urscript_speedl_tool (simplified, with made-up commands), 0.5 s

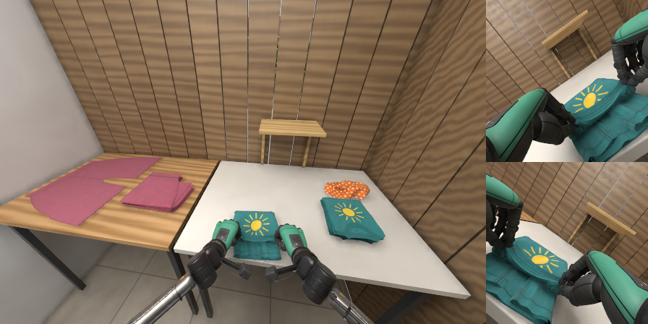R 124 536 365, -13 86 50, -4 -50 86, 0, tips 16 40 124, 22 52 126, 4 50 125, -13 47 122, -27 49 110. L -25 536 381, 21 86 47, -21 51 -84, 0, tips 14 -38 125, 21 -51 126, 3 -52 126, -13 -47 122, -28 -49 110. Base. Camera 1392, 0 50 86, 100 1 0

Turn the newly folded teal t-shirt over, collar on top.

right: speedl(in_tool([0.001, -0.026, 0.004, -0.08, -0.02, -0.01]), a=5)
right: rq_move(255)
right: set_thumb([0.000, 0.000, 0.000])
right: set_index([0.000, 0.000, 0.000])
right: set_middle([0.000, 0.000, 0.000])
right: set_ring([0.000, 0.000, 0.000])
right: set_little([0.000, 0.000, 0.000])
left: speedl(in_tool([0.006, 0.026, 0.002, 0.08, -0.03, -0.01]), a=5)
left: rq_move(255)
left: set_thumb([0.000, 0.000, 0.000])
left: set_index([0.000, 0.000, 0.000])
left: set_middle([0.000, 0.000, 0.000])
left: set_ring([0.000, 0.000, 0.000])
left: set_little([0.000, 0.000, 0.000])
set_base([0.000, 0.000, 0.000])
